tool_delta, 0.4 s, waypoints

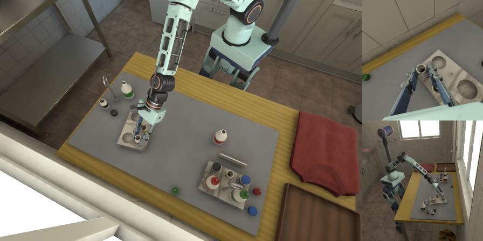R -167 717 258, -40 80 -45, -75 0 66, 32. Base. Camera 803, 2 90 43, 100 -2 0

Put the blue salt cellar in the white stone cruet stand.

R495500507500500500492 B500500500
